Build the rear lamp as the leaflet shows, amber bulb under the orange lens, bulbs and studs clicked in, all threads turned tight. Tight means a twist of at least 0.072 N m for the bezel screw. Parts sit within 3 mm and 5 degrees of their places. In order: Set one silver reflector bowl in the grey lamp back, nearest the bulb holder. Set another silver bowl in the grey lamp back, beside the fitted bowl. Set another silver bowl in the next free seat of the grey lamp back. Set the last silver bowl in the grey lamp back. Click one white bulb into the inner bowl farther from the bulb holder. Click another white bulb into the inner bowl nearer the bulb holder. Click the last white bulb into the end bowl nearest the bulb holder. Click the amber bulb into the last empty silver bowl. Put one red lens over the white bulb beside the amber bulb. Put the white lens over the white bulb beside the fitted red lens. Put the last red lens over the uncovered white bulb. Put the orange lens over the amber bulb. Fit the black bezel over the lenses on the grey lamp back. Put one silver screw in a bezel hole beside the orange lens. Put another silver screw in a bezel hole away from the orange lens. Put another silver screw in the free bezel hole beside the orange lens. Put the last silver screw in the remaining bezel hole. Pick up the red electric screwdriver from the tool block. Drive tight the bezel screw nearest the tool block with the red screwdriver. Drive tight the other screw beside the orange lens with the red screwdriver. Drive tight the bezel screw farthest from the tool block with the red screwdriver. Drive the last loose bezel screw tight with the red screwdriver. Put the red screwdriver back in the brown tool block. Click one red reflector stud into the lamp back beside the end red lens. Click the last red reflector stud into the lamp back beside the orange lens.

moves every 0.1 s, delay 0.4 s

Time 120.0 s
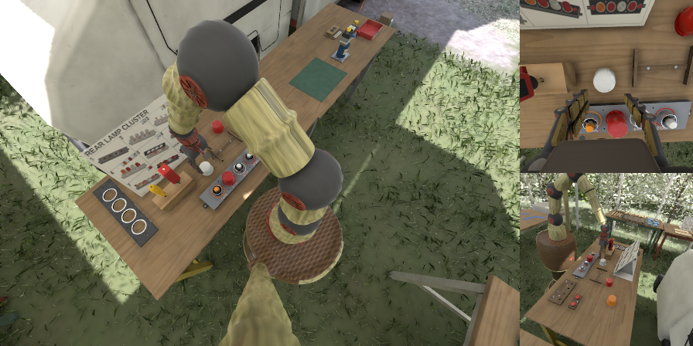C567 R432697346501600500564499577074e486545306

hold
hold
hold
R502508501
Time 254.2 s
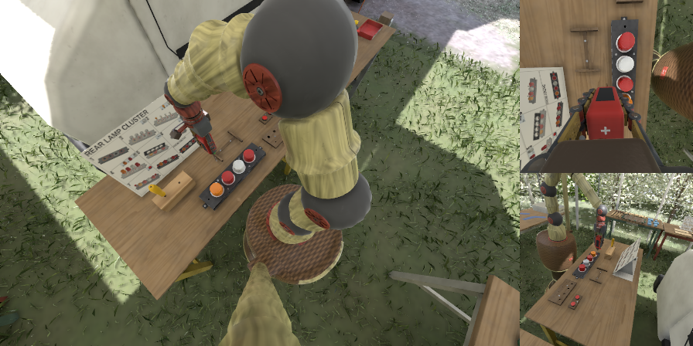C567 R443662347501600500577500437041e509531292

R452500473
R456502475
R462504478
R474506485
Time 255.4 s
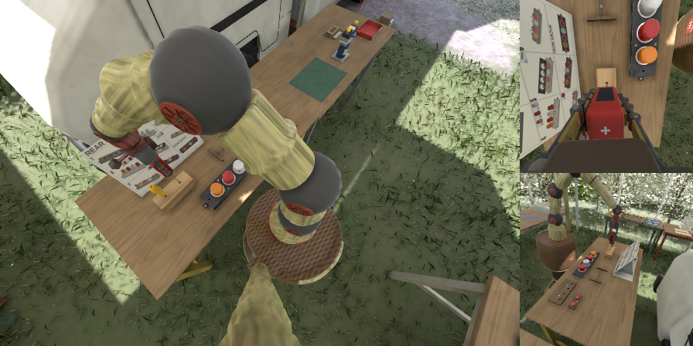C567 R403667325500600500577500436041e484539292

hold
hold
hold
hold
R501504500
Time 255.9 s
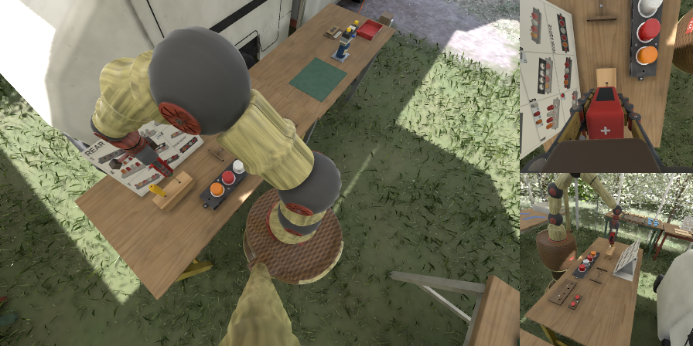C567 R403667325500600500577500436041e484539293

R501510500500501500500
R502515500
R501515500
R502520500
R502524500
R502524500
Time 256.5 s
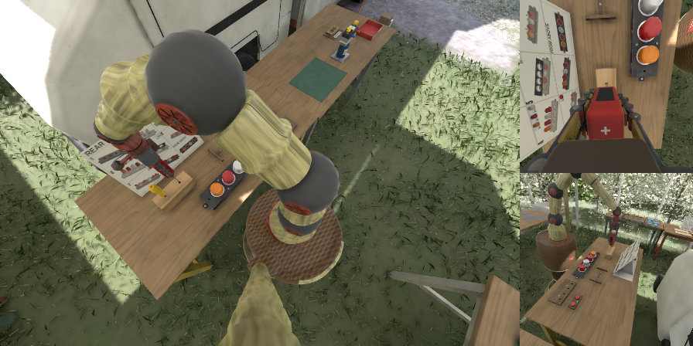C567 R402671325501600500576500435041e483540293

R502519500
R501512500
R502507500
R502502500
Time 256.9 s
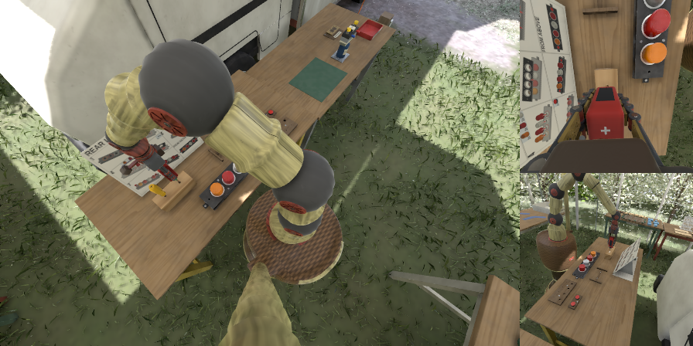C567 R403681325500600500576500435041e478543295

hold
hold
R501500500500500500517
hold
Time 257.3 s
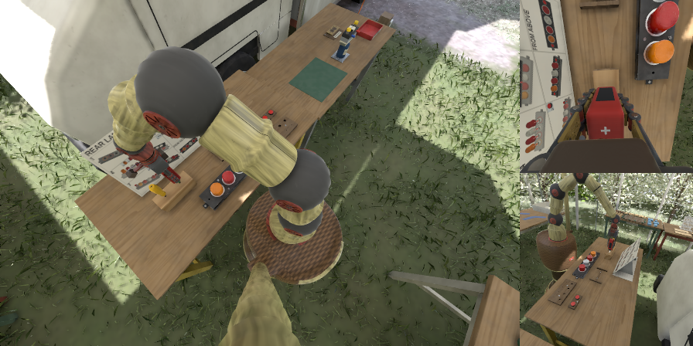C567 R403686325500600500576500435041e475546296

hold
hold
hold
hold
hold
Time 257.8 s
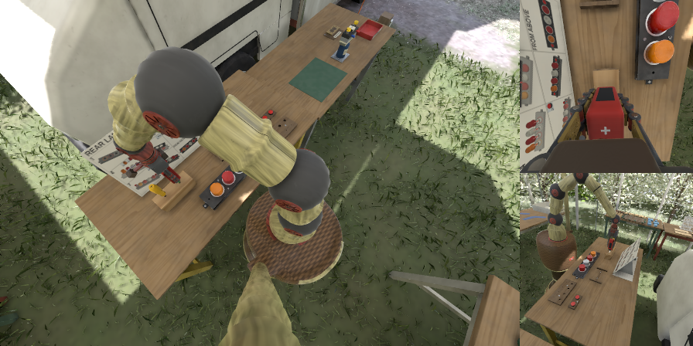C567 R402687325500600500576499435042e475546297

hold
hold
hold
R502486500
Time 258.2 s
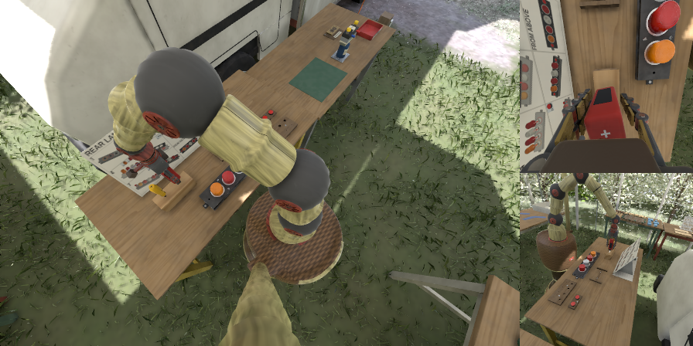C567 R403687325500600500576500435058e475546296

R502472500
R501456500
R502450499
R501452500
R503461502
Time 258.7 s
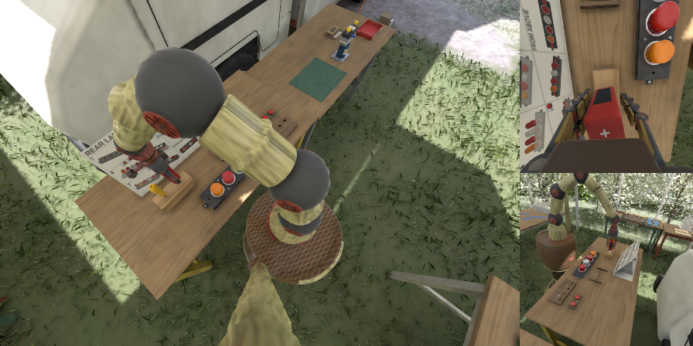C567 R403686325501600500576499435058e476546296

R510473510
R519482520500500500485
R531491530
R538497536
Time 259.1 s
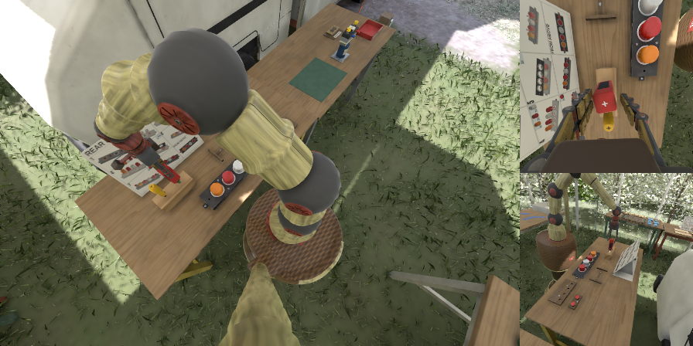C567 R402667325500600500576500435058e484539293

R541502539
R540504539
R540506539
R540506539
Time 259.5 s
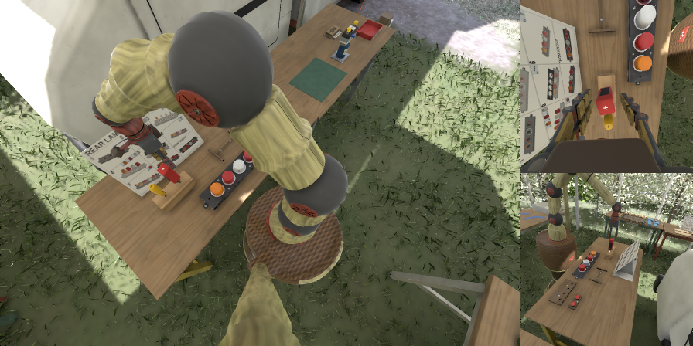C567 R410659333500600500576500435058e492536293

R540507540
R540506540
R540506540
R540506540
